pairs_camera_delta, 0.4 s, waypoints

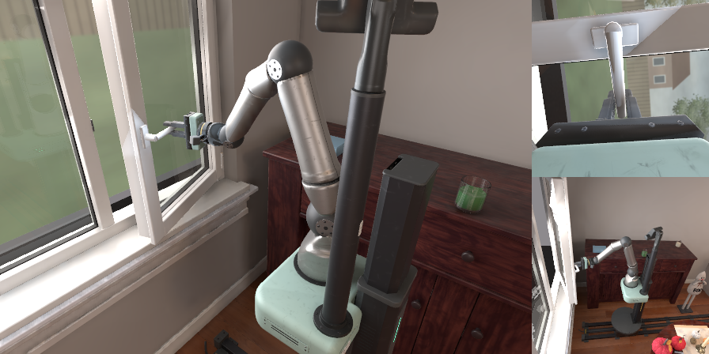R -317 -160 1104, -95 -15 26, 1 -88 -47, 17. Base. Camera 1559, 1 -88 -47

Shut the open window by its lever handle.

position x=-15 y=-3 z=+3 rotation rx=+0.0 ry=+1.8 rz=+0.9 grip=-16 | base forward=+0 left=+0 turn_left=+0.0
